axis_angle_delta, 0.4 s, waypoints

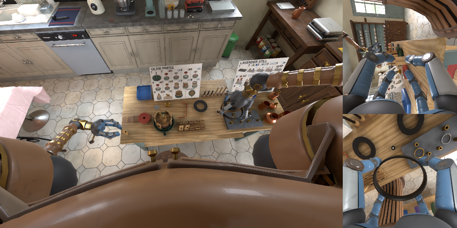R 421 -462 1022, 0 0 -100, -96 -27 0, 140, tips 0 -79 180, 79 0 179, 0 81 179, -80 0 179. L 397 360 895, -20 -95 -23, -67 30 -67, 49, tips 0 33 179, 35 0 179, 0 -35 179, -35 0 179. Base. Camera 95 -7 1743, 42 -5 -91, -11 -99 0

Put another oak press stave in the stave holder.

right position: 0.0 0.0 0.1; gripper: 12.5; thumb: 0.0 1.9 -0.1; index: -3.4 0.5 -0.5; middle: -0.1 -3.6 -0.4; ring: 3.7 0.4 -0.5
left position: -0.2 -0.4 1.3; rotation: 0.98 -0.21 -0.01 17.1; gripper: 3.5; thumb: 0.0 -0.7 -0.1; index: -0.7 0.0 0.0; middle: 0.0 0.7 0.0; ring: 0.7 0.0 0.0
base: 0.0 0.0 0.0
